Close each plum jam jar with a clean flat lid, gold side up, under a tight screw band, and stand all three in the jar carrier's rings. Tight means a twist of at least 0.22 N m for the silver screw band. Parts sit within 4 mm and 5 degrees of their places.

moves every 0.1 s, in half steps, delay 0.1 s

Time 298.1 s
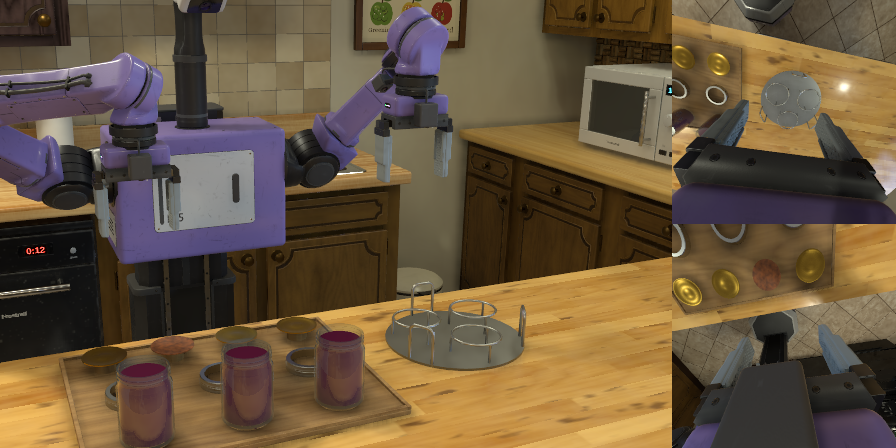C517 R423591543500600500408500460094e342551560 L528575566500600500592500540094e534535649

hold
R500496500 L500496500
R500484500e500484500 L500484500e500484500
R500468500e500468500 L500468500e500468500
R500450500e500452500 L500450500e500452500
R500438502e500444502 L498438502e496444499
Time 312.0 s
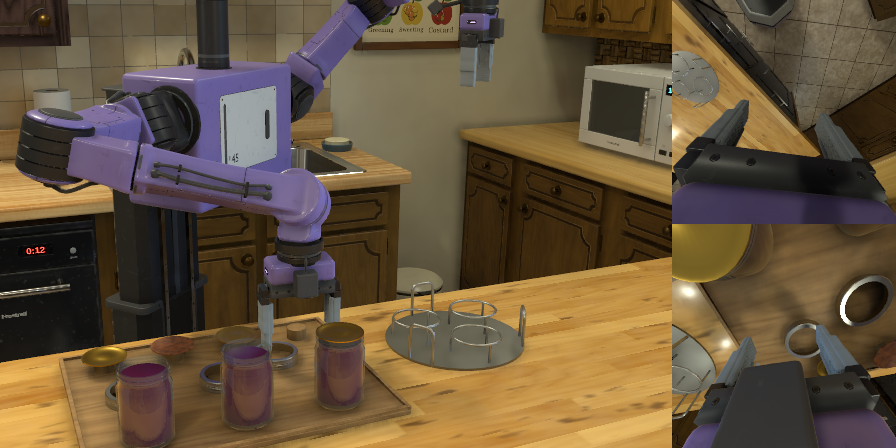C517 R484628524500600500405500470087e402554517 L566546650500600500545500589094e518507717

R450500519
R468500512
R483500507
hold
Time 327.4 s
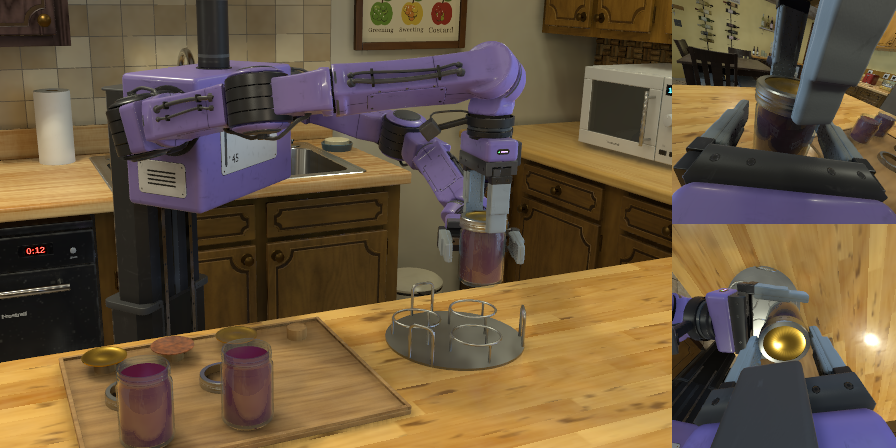C517 R552585537500600500525500403069e469541543 L552595530495500400400500505094e533575663

R499516504 L503500579
R499542504 L506498606
R499584504 L506498617
R498614502 L504498607
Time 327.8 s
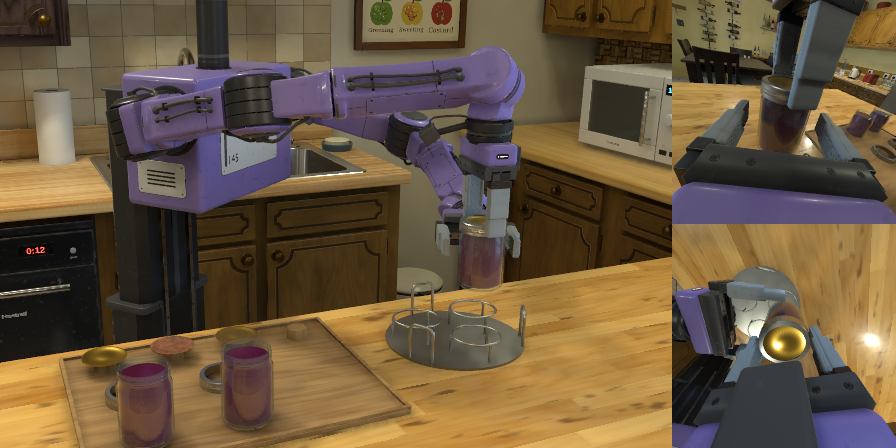C517 R552588537501600500525500403069e469542542 L553595540496500400400500504094e538576676

R498624500 L501500579
R498610498 L499498551
R498578498 L499498527
R498550500
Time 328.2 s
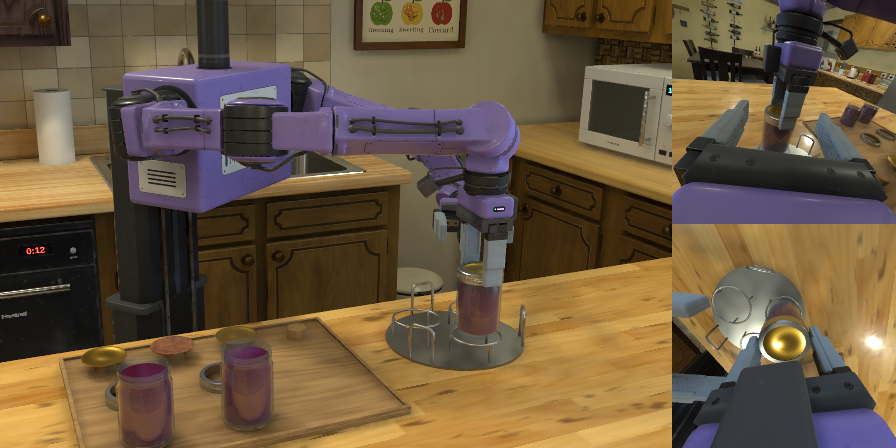C517 R553609537500600500525500403069e468552539 L554594556496500400400500504094e541577692

R498522502
hold
hold
R498498500
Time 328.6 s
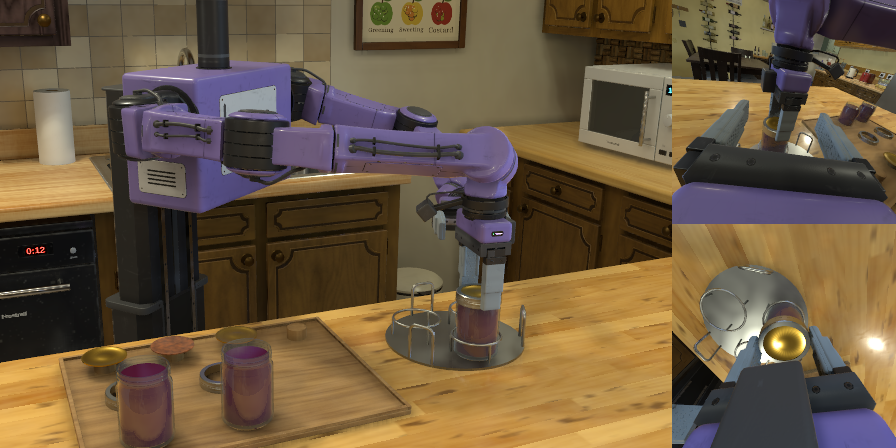C517 R552615537500600500525500403069e468556538 L553594557495500400400500505094e541577693

hold
R498502500500500500514
hold
hold
R500500500
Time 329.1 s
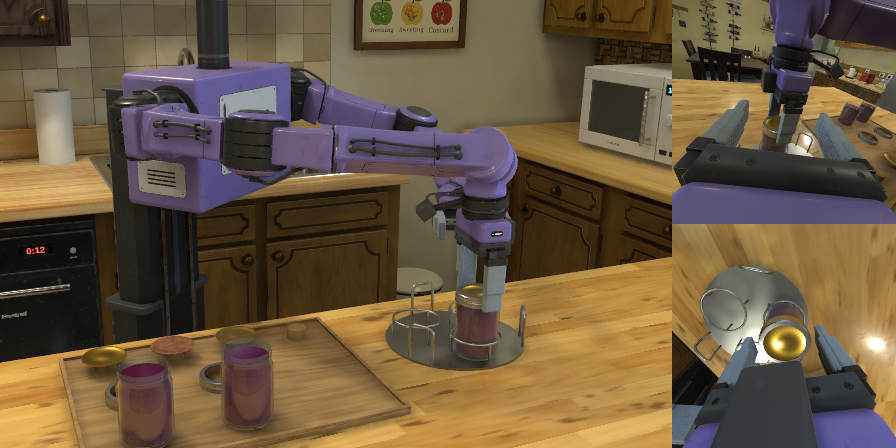C517 R552615537500600500525500403083e468556538 L553594557495500400400500505094e541577693

R500496500500496502500
R500476500500472502500
R492452499500440500500
R460432501500402500500
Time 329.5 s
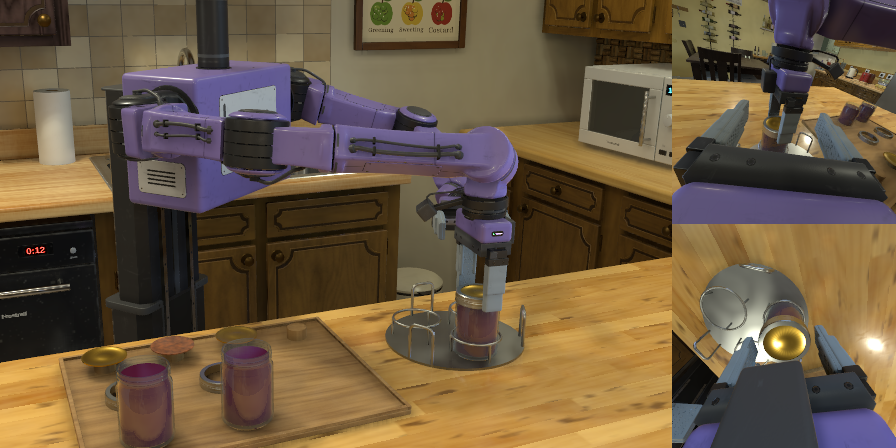C517 R552615537500600500529500404083e468555539 L553594557495500400400500505094e541577693

R417428502500378500500
R374452501500362500500
R350480501500358500500
R338510502500356502500
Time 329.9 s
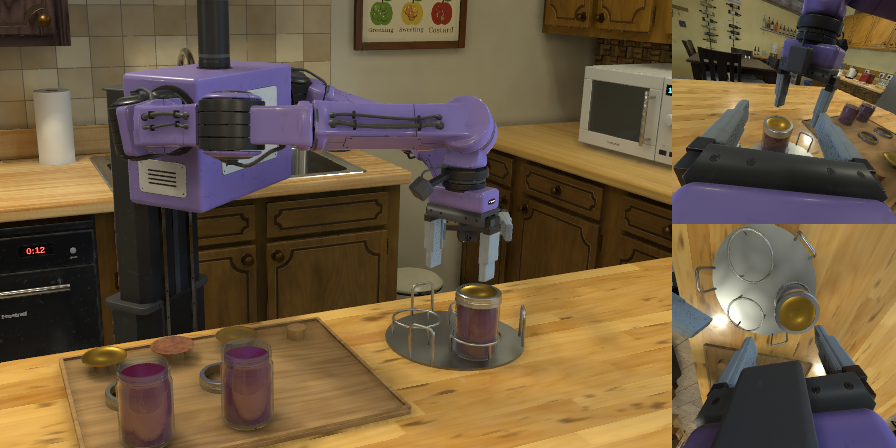C517 R541603537501600499582499442083e457547530 L554594557495500400400500505094e541577693

R336522504500356502500
R338534504501356504500
R339540506501356504500
R340544503501356504500
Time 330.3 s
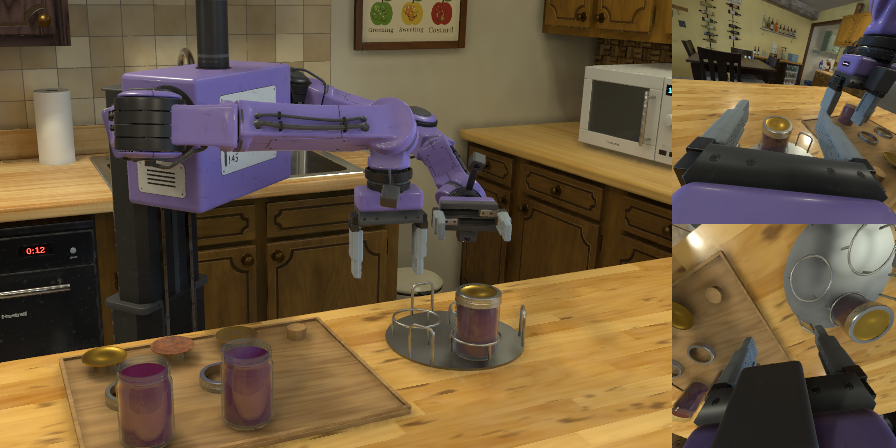C517 R514606537501600499597499525083e431546518 L553594557495500400400500505094e541577693

R338544504500356502500
R340544503500356502500
R343544505500356502500
R349546506500356502500
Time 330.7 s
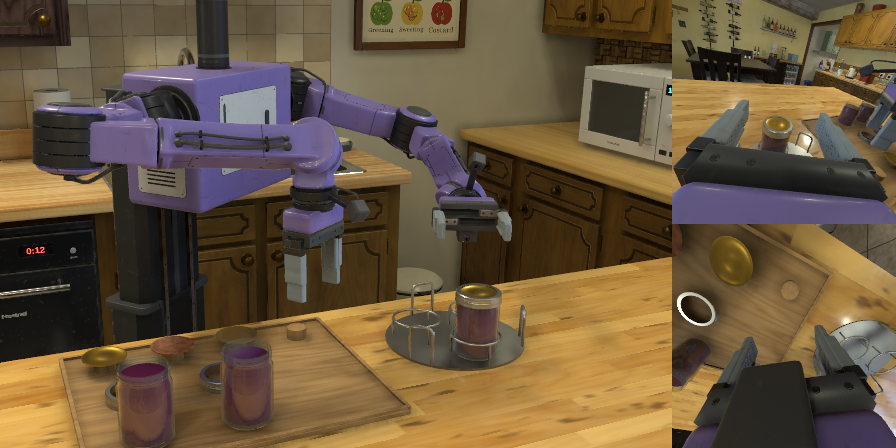C517 R486614538501600500544500590083e405552516 L553594557495500400400500505094e541577693

R363550505500360502500e356572557
R399550505498380502500e395548553
R437546501498408502500e439524537
R474532500498444502500
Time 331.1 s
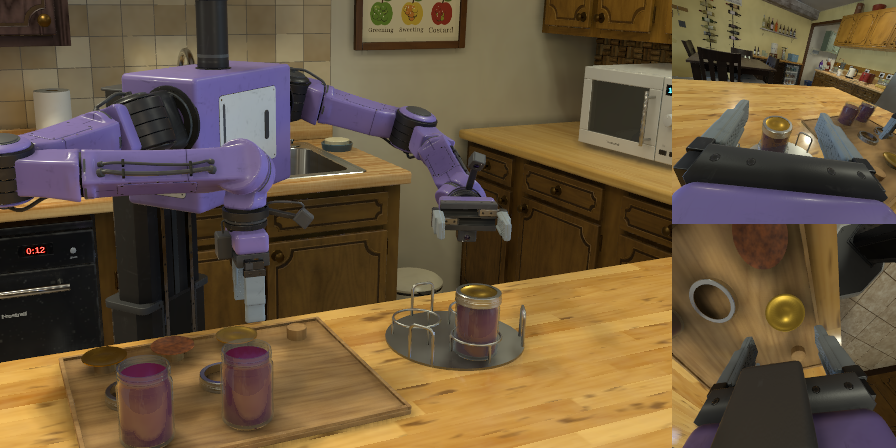C517 R462622538501600500463500593083e379564525 L553594557495500400400500505094e541577693

R492518499
hold
hold
R498500500
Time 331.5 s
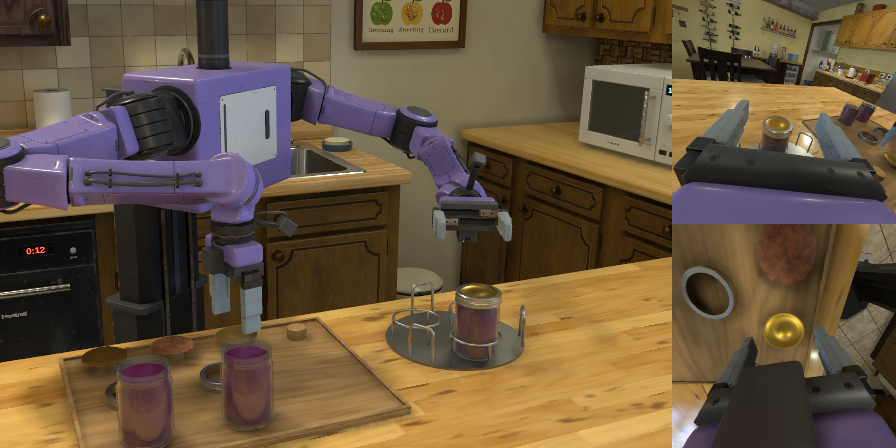C517 R459626538500600500441500581083e376565527 L553594557495500400400500505094e541577693

hold
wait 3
R500500500
R502500500
hold
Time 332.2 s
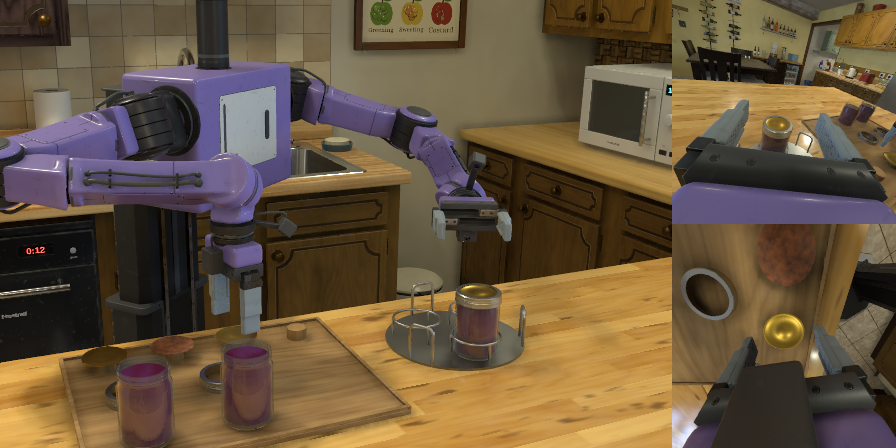C517 R459626538500600500442500581083e376565527 L553594557495500400400500505094e541577693

hold
hold
hold
R500514500
R500528500
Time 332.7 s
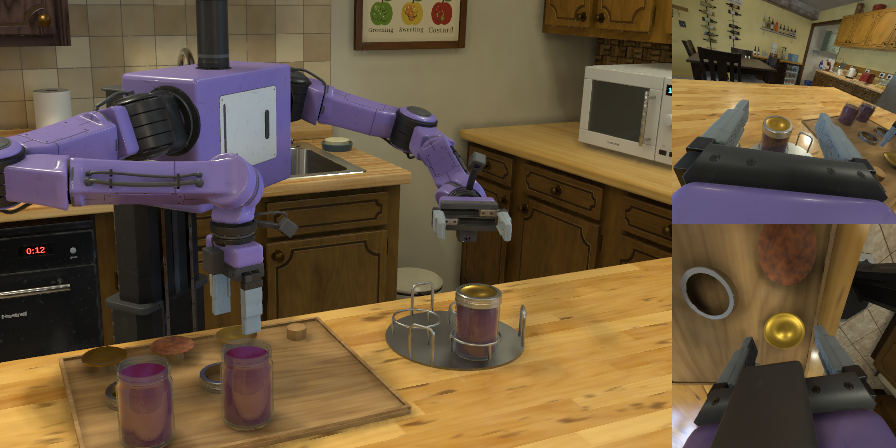C517 R459626538500600500442500581083e376565527 L553594557495500400400500505094e541577693

R500536502
R500532502
R500520500
hold
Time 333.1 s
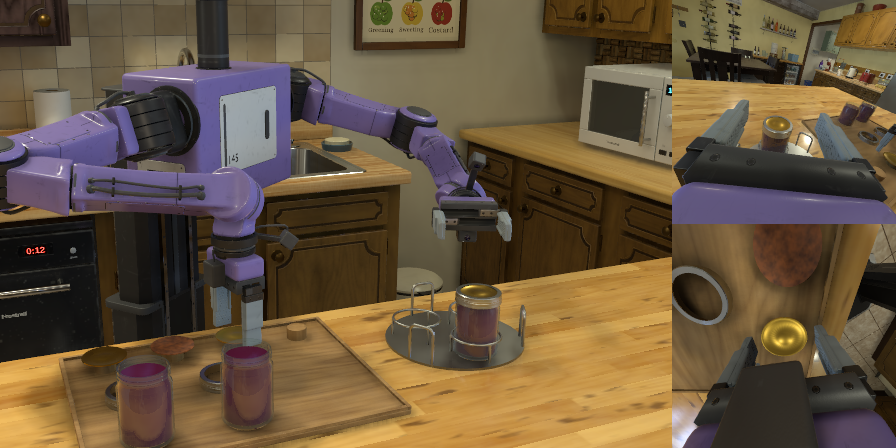C517 R459632538500600500442500581083e377565526 L553594557495500400400500505094e541577693

R500502500
hold
hold
R500500500500500500477
hold
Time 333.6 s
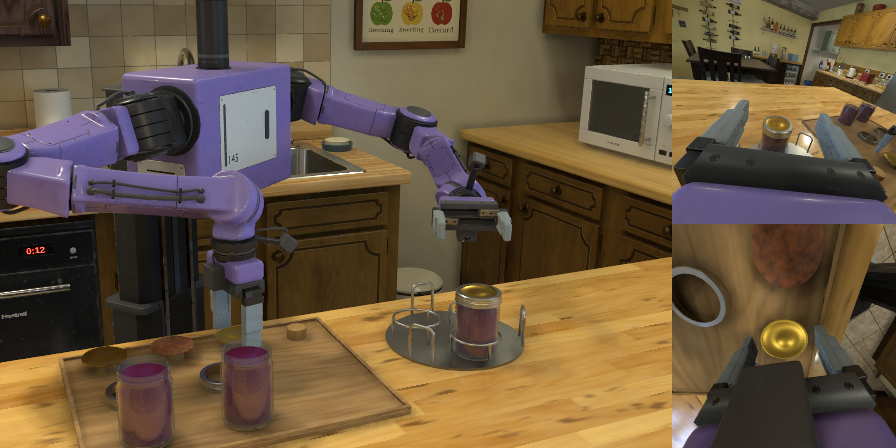C517 R459632538500600500442500581083e377565526 L553594557495500400400500505094e541577693

hold
hold
R503490491
R504472475500500500496
R511450443
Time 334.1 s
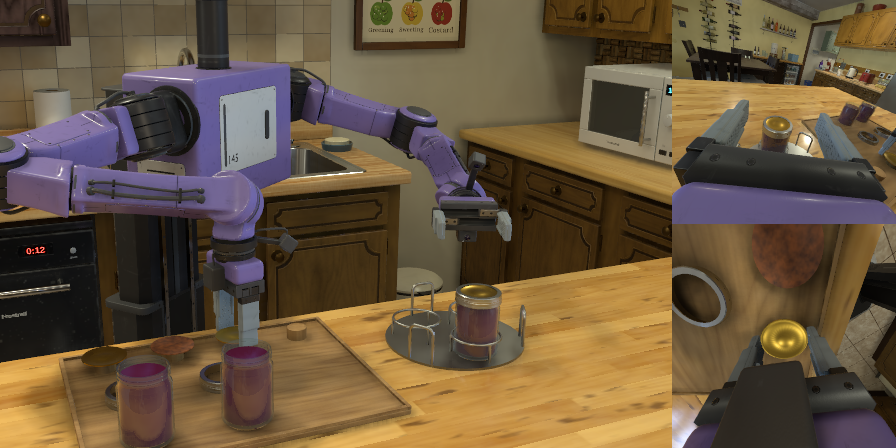C517 R460632538500600500442500581063e377565526 L553594557495500400400500505094e541577693

R515430408
R522418379
R523412364
R525414362
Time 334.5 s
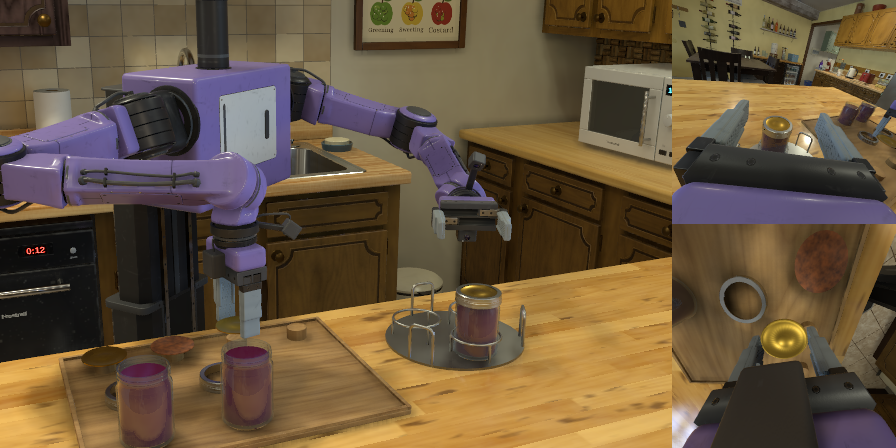C517 R462622525500600500442500581063e378564526 L553594557495500400400500505094e541577693

R525414360
R523418364
R522426370
R520446391
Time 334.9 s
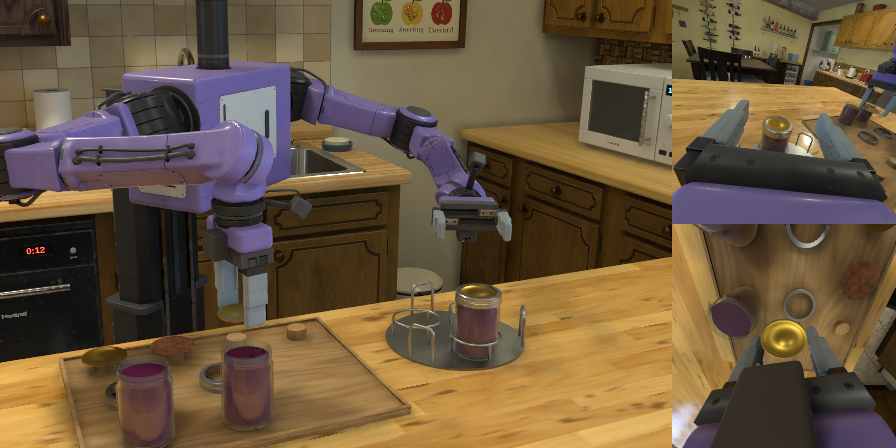C517 R466607501500600501442499581063e385560522 L553594557495500400400500505094e541577693

R515472420
R508492452
R502502477
hold
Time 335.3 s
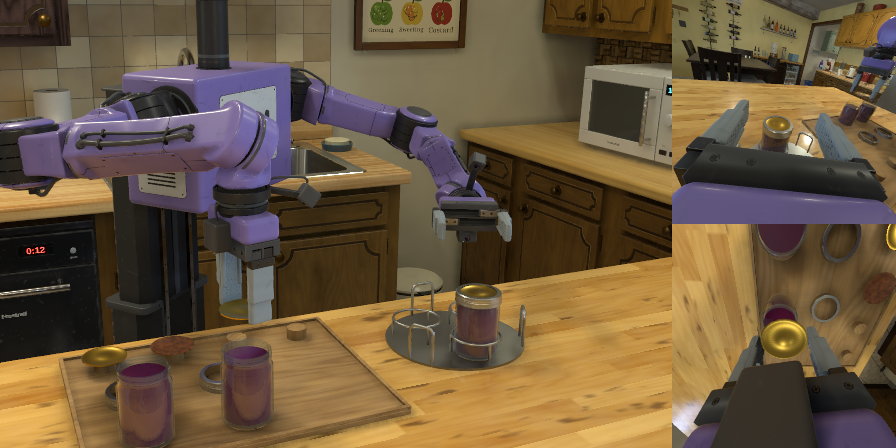C517 R469600485500600501442499581063e393556519 L553595557495500400400500505094e541577693

hold
R500502500
hold
hold
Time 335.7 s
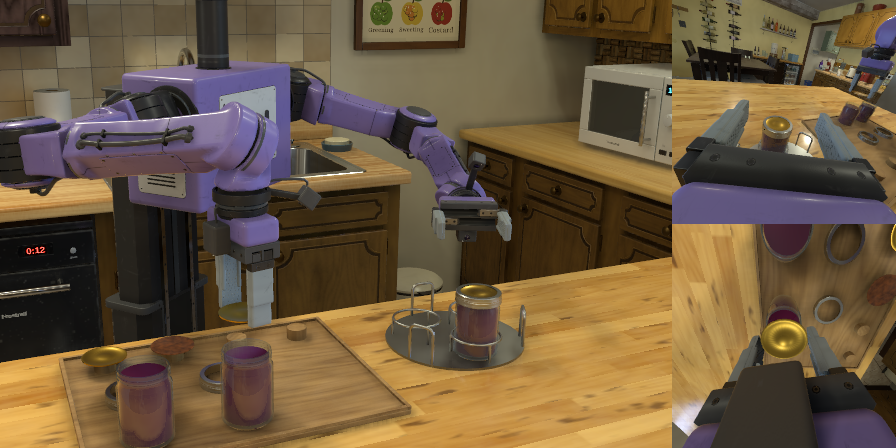C517 R469600484500600500442500581063e393556519 L553594557495500400400500505094e541577693

hold
R500516502
R502532502
R502550502
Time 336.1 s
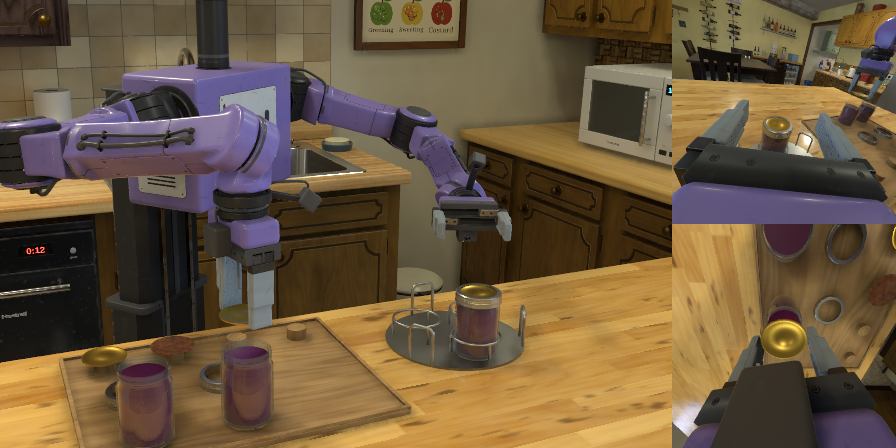C517 R469602484500600500442500581063e393556519 L553594557495500400400500505094e541577693

R502554500
R500548500
R500534500
R500516502
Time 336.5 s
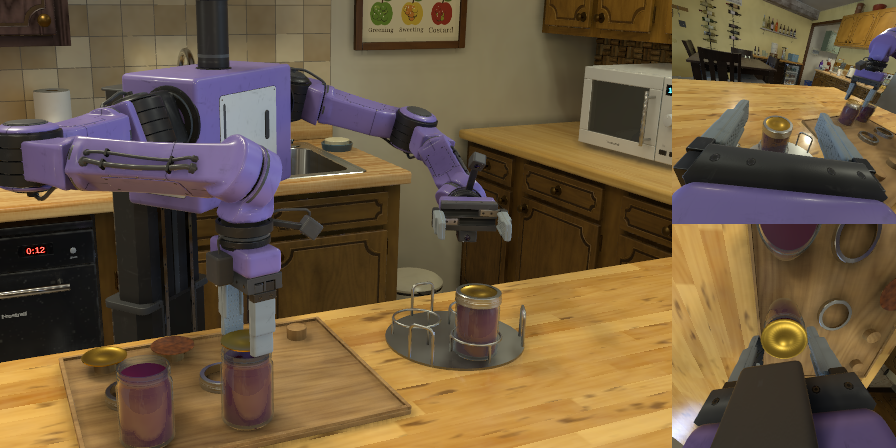C517 R469610484500600500442500581063e393557519 L553594557495500400400500505094e541577693

hold
hold
hold
hold
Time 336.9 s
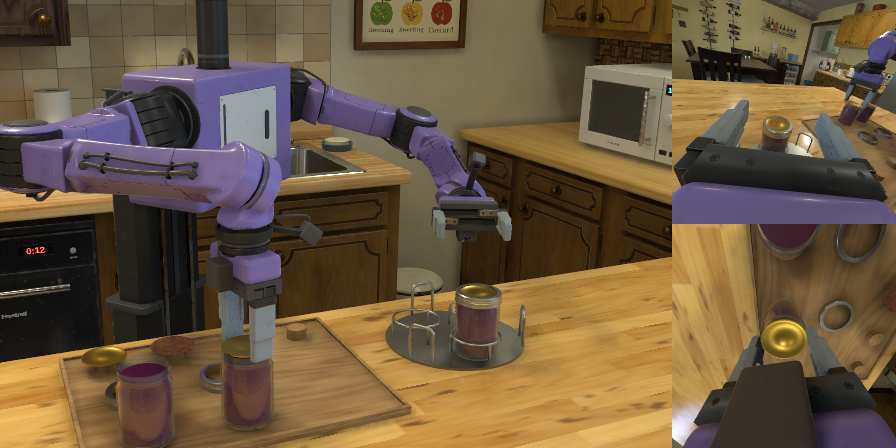C517 R469612484500600500442500581063e393557519 L553594557495500400400500505094e541577693

R500500500500500500525
hold
hold
hold
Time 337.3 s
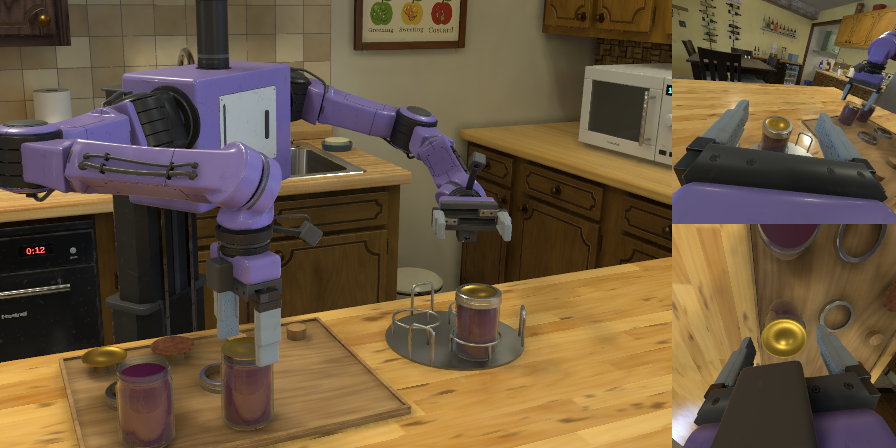C517 R469612484500600500442500581088e393557519 L553594557495500400400500505094e541577693

R499488504500492500500
R494466511500480500500
R482454540500464500500
R463458581500452500500
R449488616500442500500
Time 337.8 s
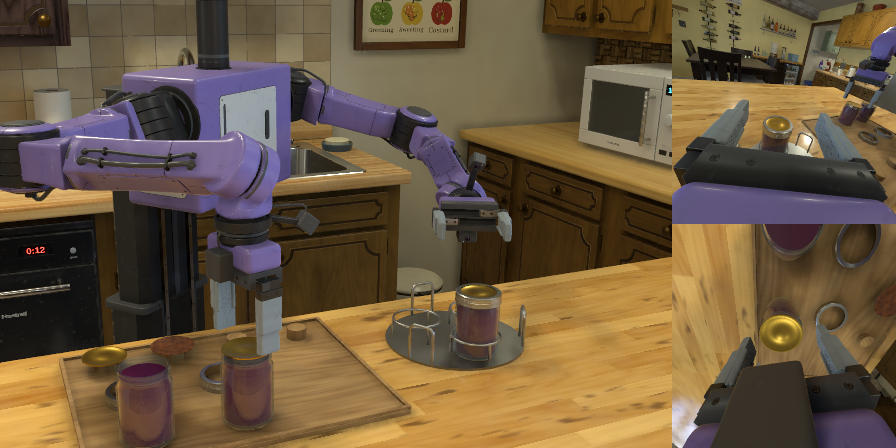C517 R469608486500600500434500575088e391557519 L553595557495500400400500505094e541577693

R443524630500438500500
R452566608500436502500
R471606566502436502500
R488616526502440502500
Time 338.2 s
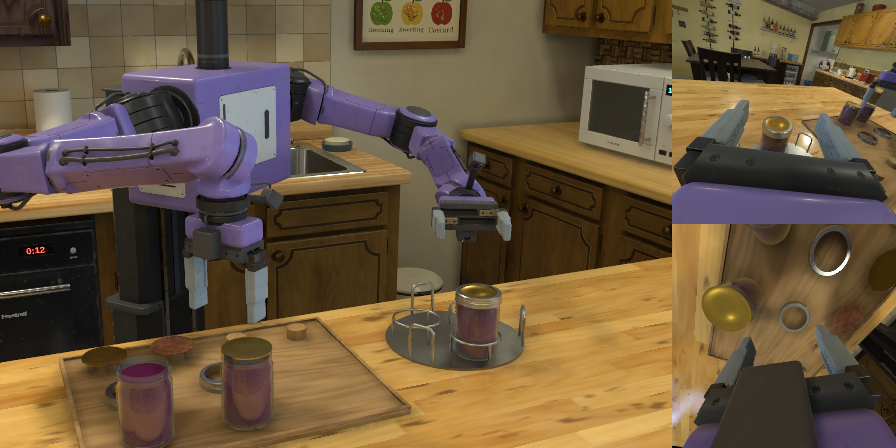C517 R460609506501600499412501547088e378564525 L553594557495500400400500505094e541577693

R499598506502452502500
R500562502500466500500
R500530502
R498512502
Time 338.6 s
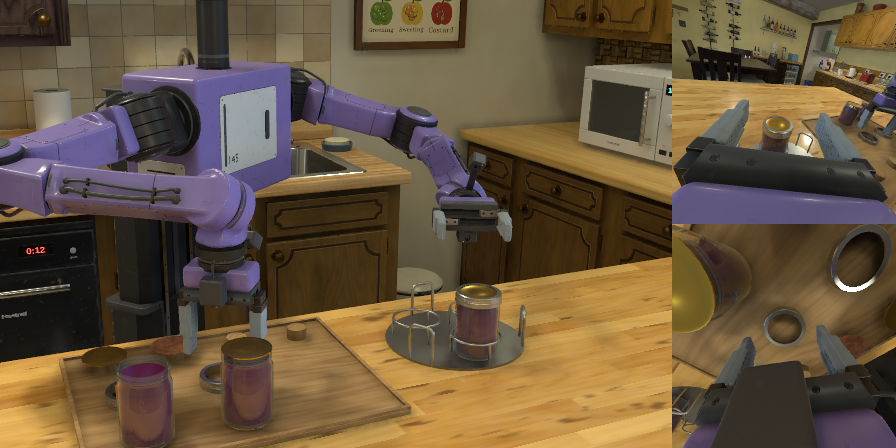C517 R458627509500600500402500518088e377565527 L553595557495500400400500505094e541577693

hold
hold
hold
R500518500
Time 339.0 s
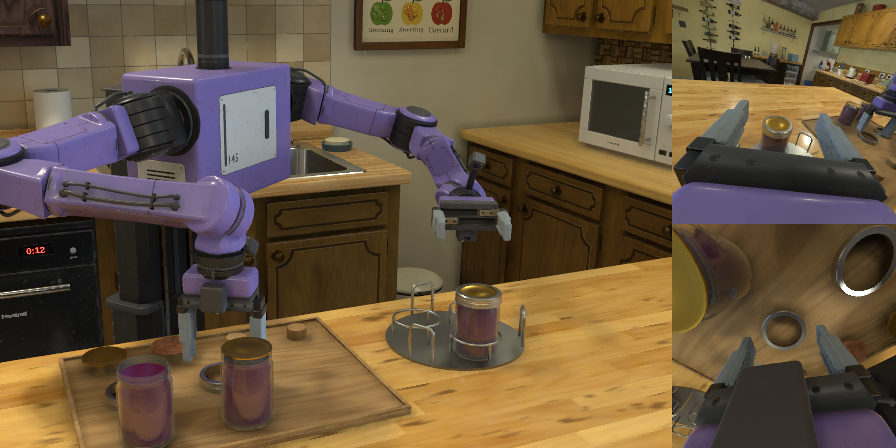C517 R458628509500600500401500515088e376566527 L553594557495500400400500505094e541577693

R500534500
R500546500
R500540498
R500526500
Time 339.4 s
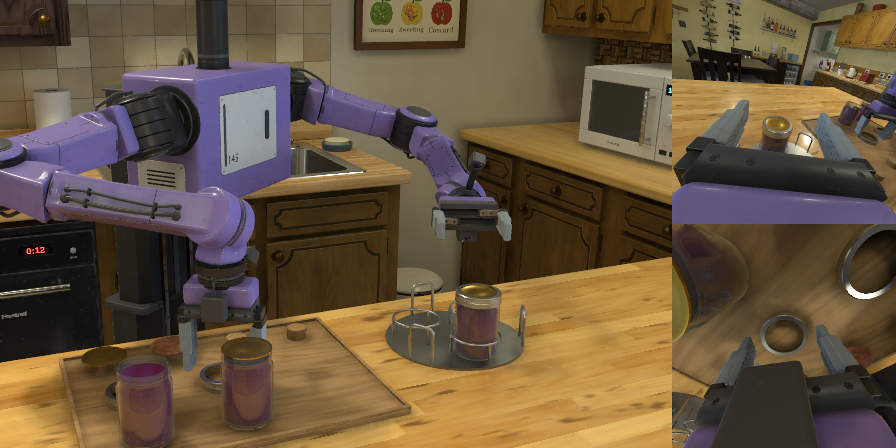C517 R458633509500600500401500515088e377566526 L553594557495500400400500505094e541577693

hold
R500502502500500500500
hold
hold
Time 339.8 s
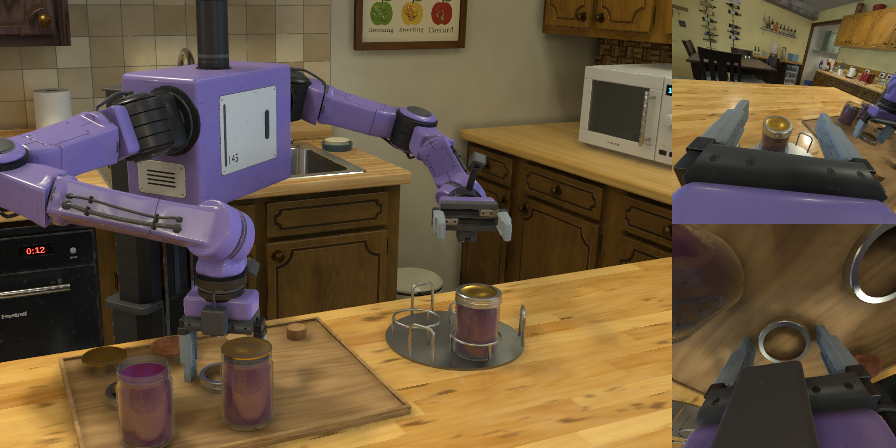C517 R458636509500600500401500515088e377565526 L553594557495500400400500505094e541577693

R500500500500500500468
hold
hold
hold
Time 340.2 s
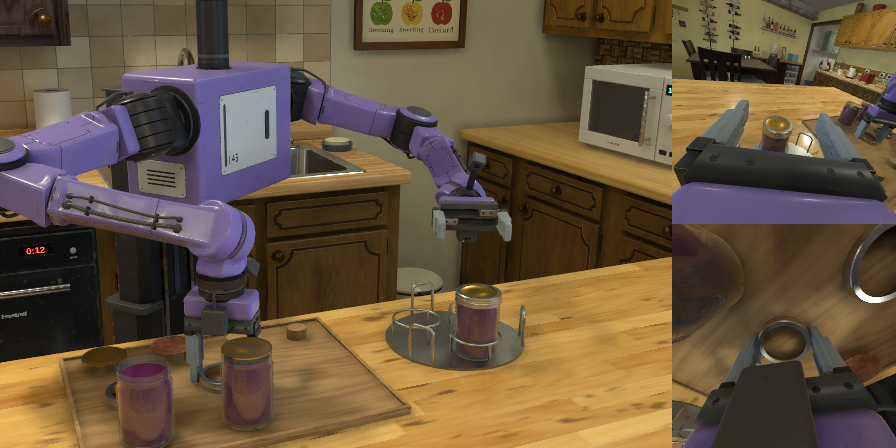C517 R458636509500600500401500515070e377565526 L553594557495500400400500505094e541577693

R500496500
R500478500500498500500
R500452500500494500500
R500412500500490500500
R500380498500488500500
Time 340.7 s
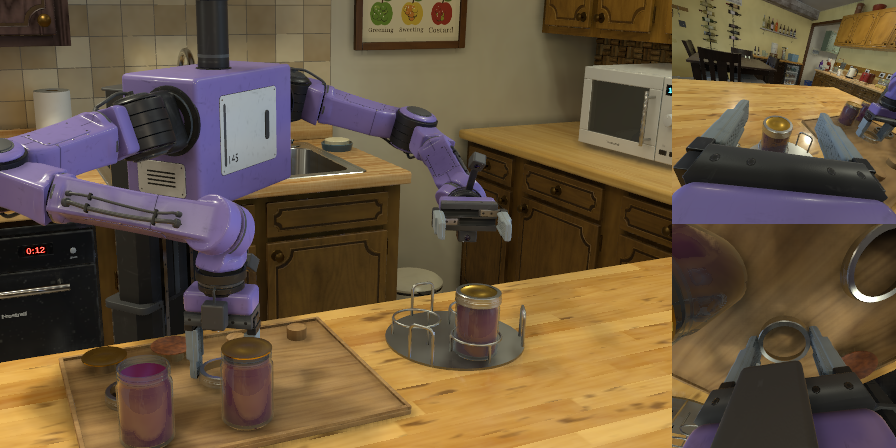C517 R458633509500600500401500514070e377566526 L553594557495500400400500505094e541577693

R505360491500488500500
R510362476500488502500
R528398438502486502500
R544444401502486502500
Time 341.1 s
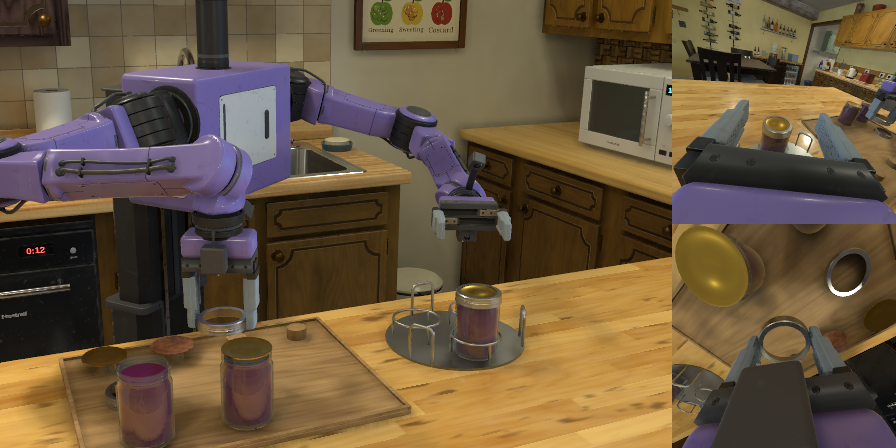C517 R459611508501600499400501507070e377564526 L553594557495500400400500505094e541577693

R551480384500486502500
R548498390498488500500
R533508421498490500500
R520512450498492498500
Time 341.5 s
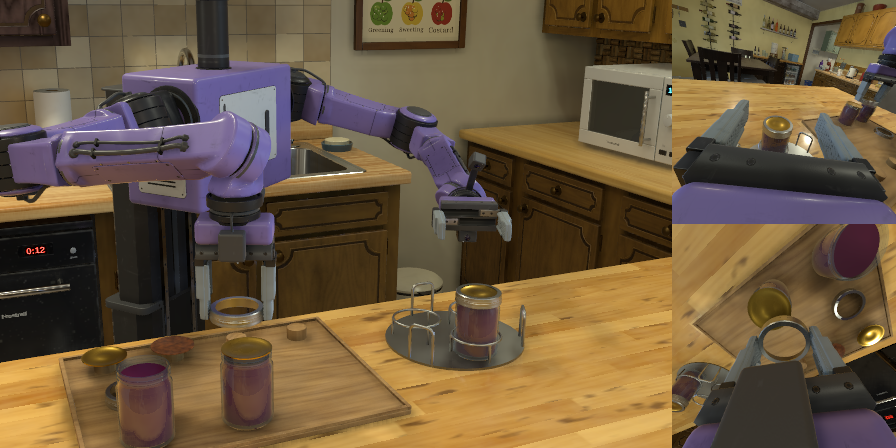C517 R467604490499600501400499499070e389558520 L553595557495500400400500505094e541577693

R508512478
R503508491
R502504498
hold
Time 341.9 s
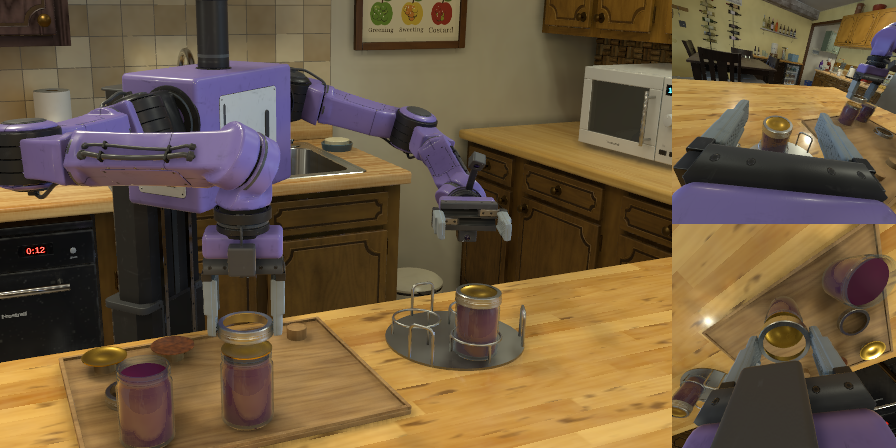C517 R469606484500600500400500495070e393557519 L553594557495500400400500505094e541577693

hold
hold
R500510502
R500520502
R502528502
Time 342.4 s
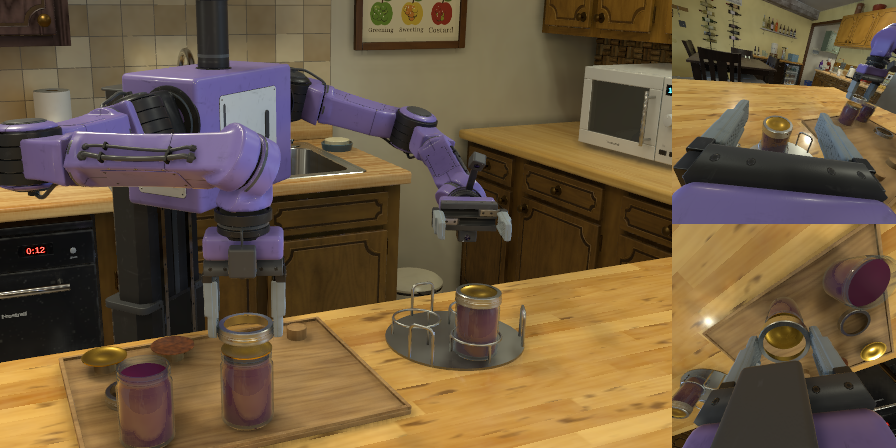C517 R469606484500600500400500495070e393557519 L553594557495500400400500505094e541577693

R502526500
R500524500
R498520500
R498516502
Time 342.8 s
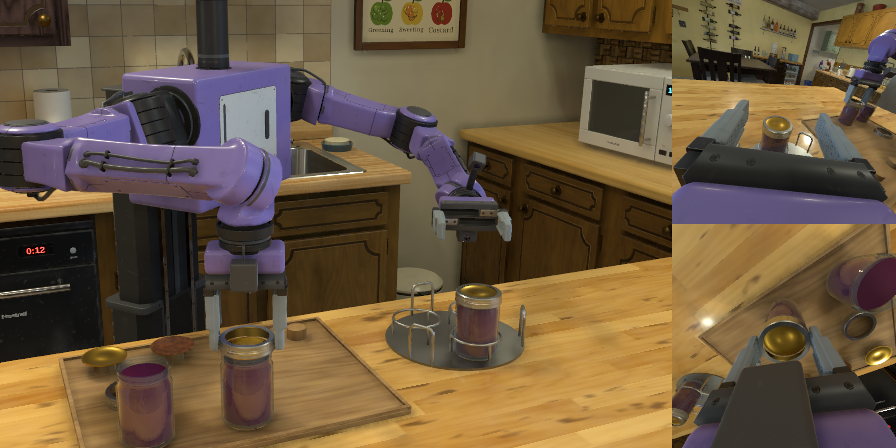C517 R470611484500600500400500495070e393557519 L553594557495500400400500505094e541577693

R500512502
hold
hold
hold
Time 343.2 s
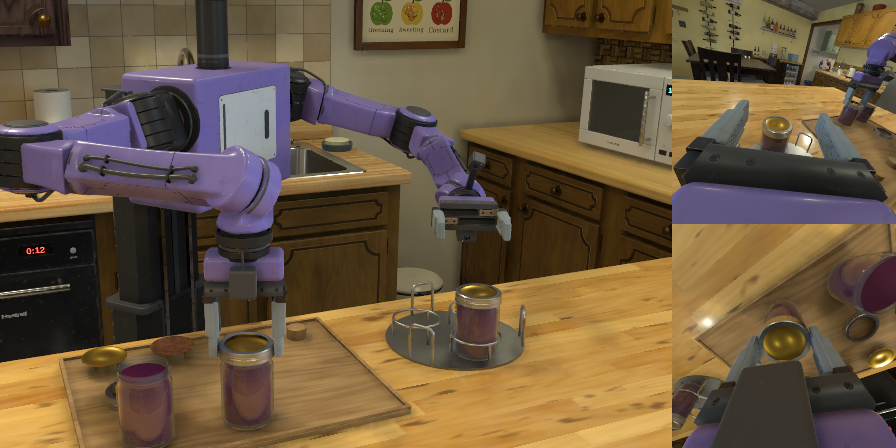C517 R469613484500600500400500495070e393557519 L553594557495500400400500505094e541577693

R502506500500528500500
R502506500500560500500
R502506500500598500500
R502506500500622500500
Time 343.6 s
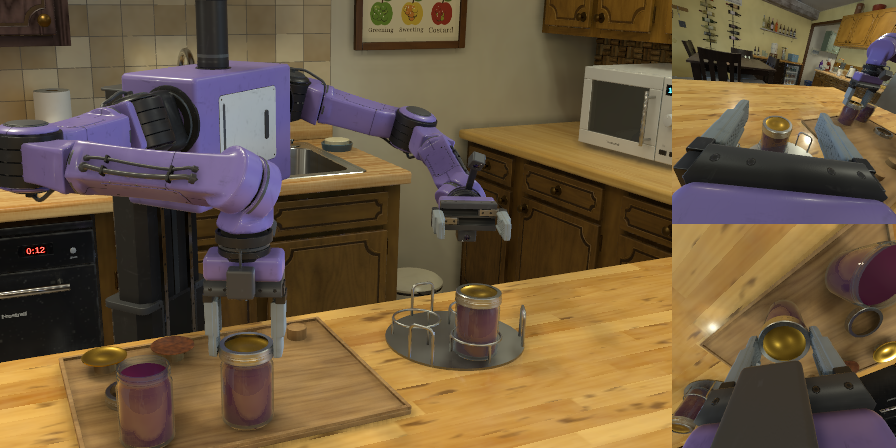C517 R469613484500600500400500509070e393557519 L553594557495500400400500505094e541577693

R502506500500636500500
R502506500500642500500
R502506500500644500500
R502506500500644500500
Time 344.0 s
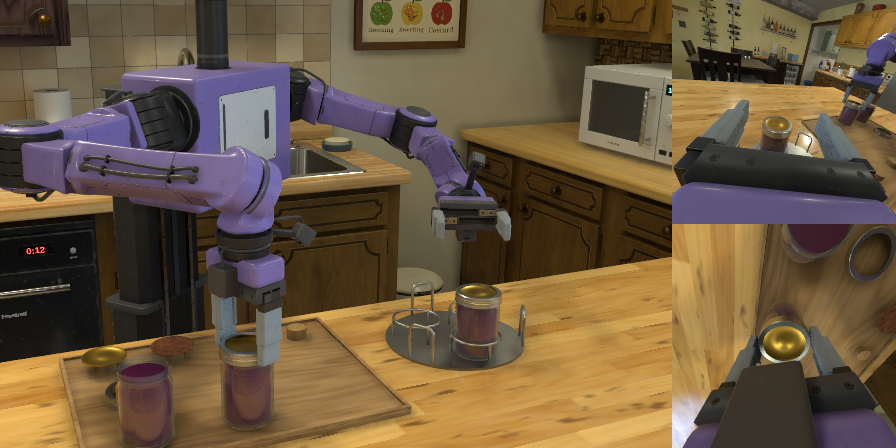C517 R469613484500600500434500575070e393557519 L553594557495500400400500505094e541577693

R502506500500644500500
R502506500500642500500
R502506500500642500500
R502506498500644500500
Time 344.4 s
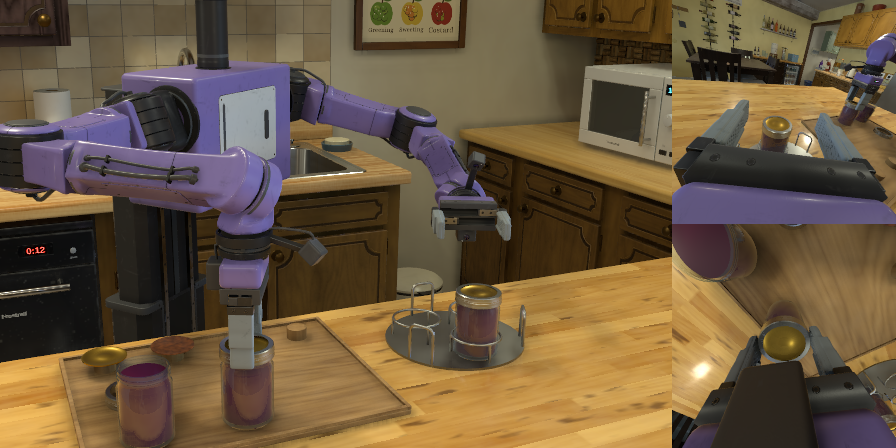C517 R469613484500600500514500599070e393557519 L553594557495500400400500505094e541577693

R502506498500644500500
R502506498500644500500
R502506498500644498500
R500506498500644498500
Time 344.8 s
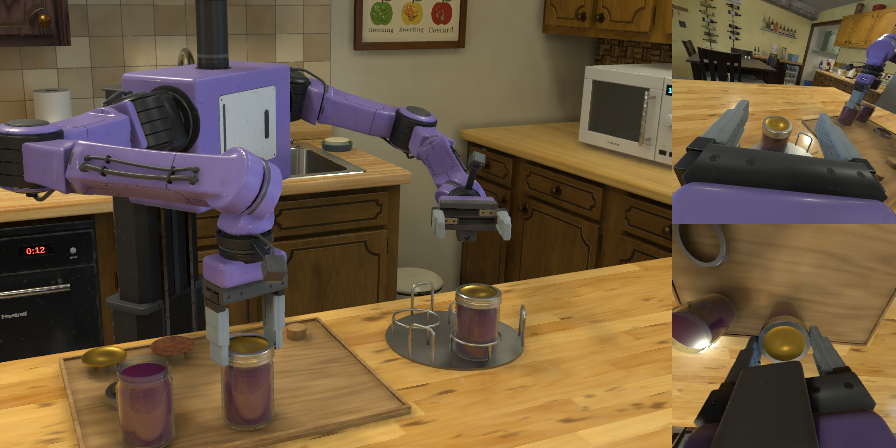C517 R469613484500600500584500555070e393557519 L553594558495500400400500505094e541577693

R502506498500644500500
R502506498500642500500
R502506498500642500500
R500506498500644498500
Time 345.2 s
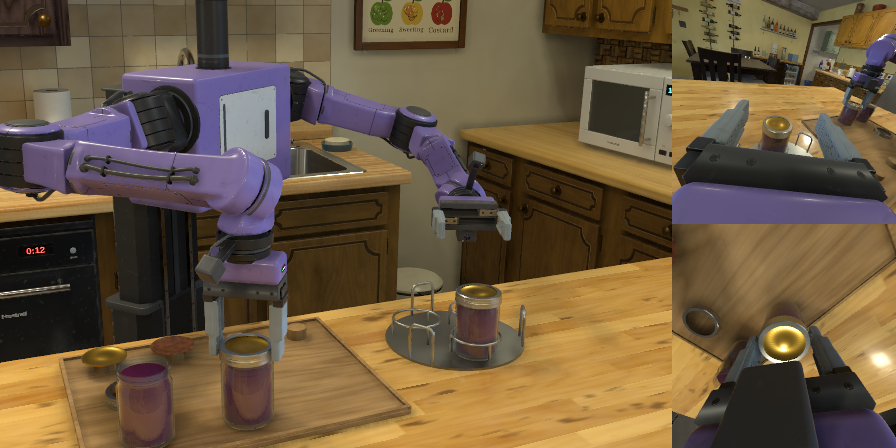C517 R469614484500600500596500472070e393557519 L553594558495500400400500505094e541577693

R500506498500644498500
R500506498500644500500
R500506498500644500500
R500506500500640500500
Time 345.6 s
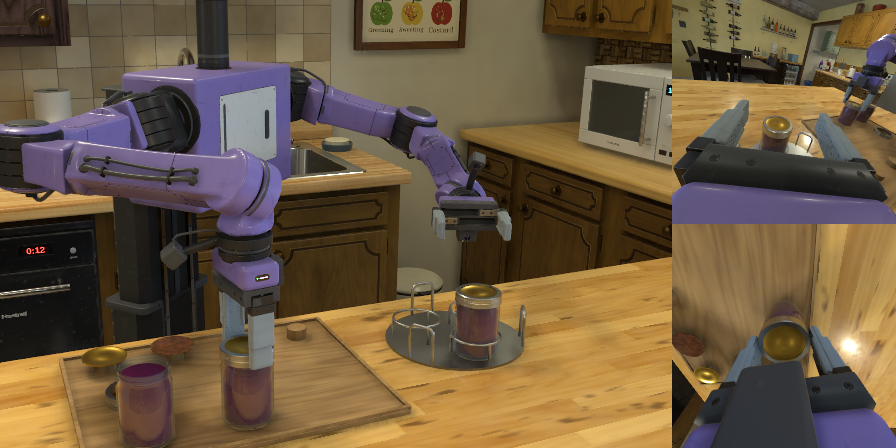C517 R469614484500600500542500409070e393557519 L553594558495500400400500505094e541577693

R500506500500620500500
R502506500500592500500
R500506500500556500500
hold
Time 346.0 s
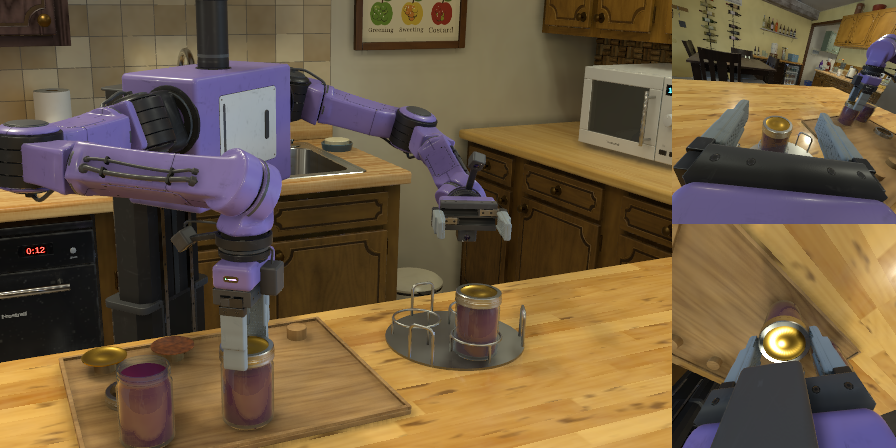C517 R469614484500600500470500404070e393557519 L553594557495500400400500505094e541577693

hold
hold
hold
R502494500
R505480503500496500500 L498500500
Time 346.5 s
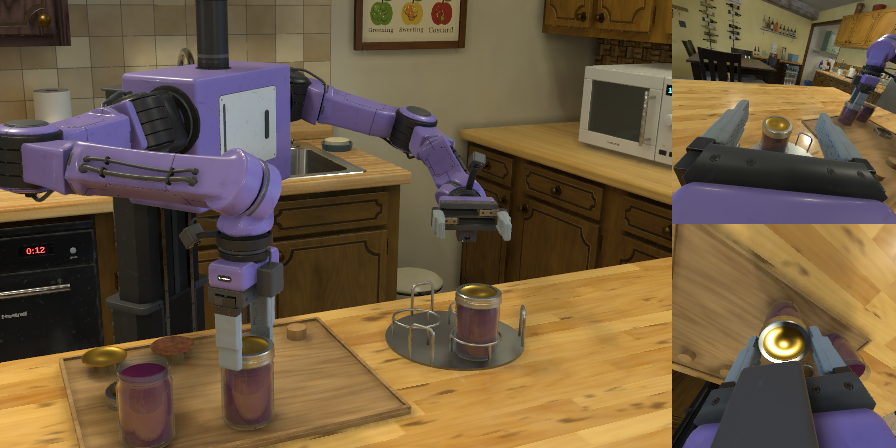C517 R469614484500600500460500408070e393557519 L553594557495500400400500505094e541577693

R517456515500474500500 L485500509
R530434535500444500500 L467500520
R549434559500408500500 L441502535
R564444576500382500500 L422502544
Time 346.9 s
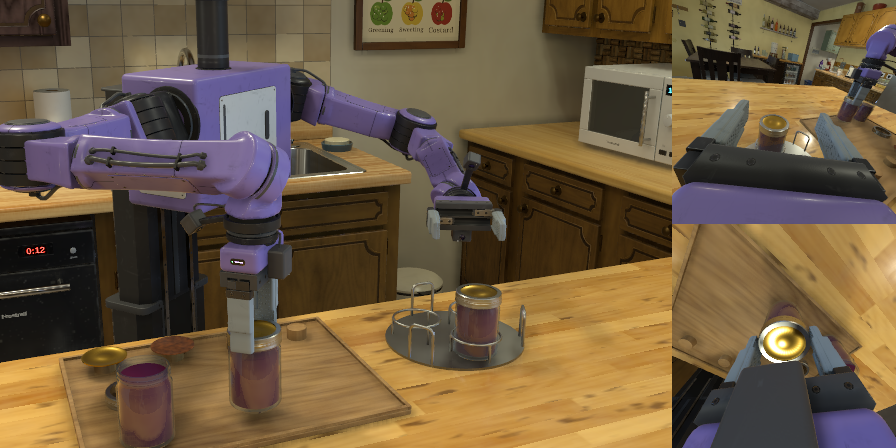C517 R474606489500600500486500401070e395555518 L549595559495500400400500505094e540580697

R573460583500368498500 L415502547
R575468584500364498500 L418500545
R573472583500364498500 L435500536
R573472585498362500500 L453500524
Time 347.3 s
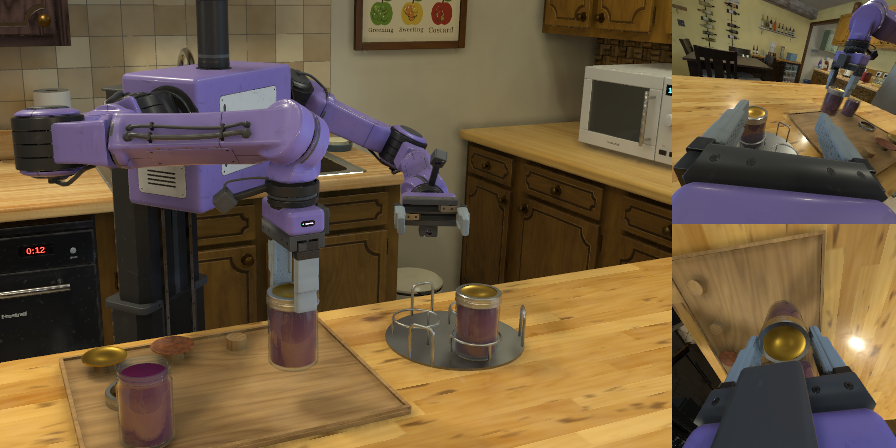C517 R485601501500600501554500416070e401552517 L536595566495500400400500505094e536590704

R575470584498362500500 L476500514
R576470586498362500500 L489498506
R575470584500364500500
R575470584500364498500e577468509
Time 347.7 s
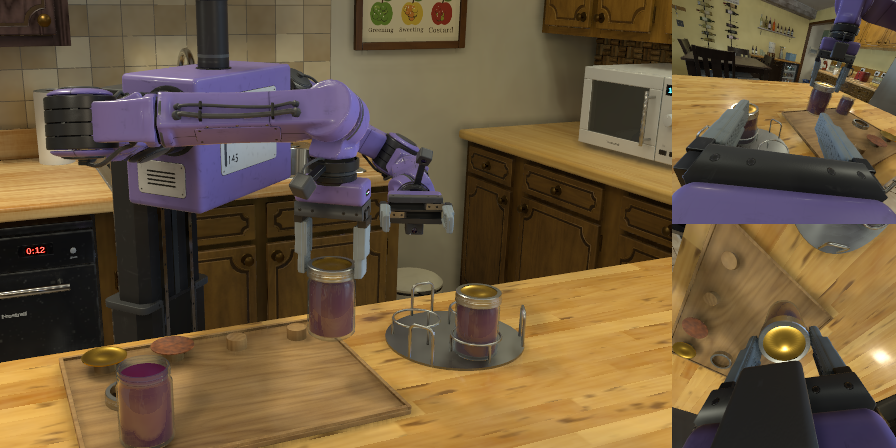C517 R498596516500600500599500483070e413545517 L532595569495500400400500505094e533595708

R575470584500364498500e577470513
R575470584500362498500 L498500502
R573470585500362500500
R575472584500364500500
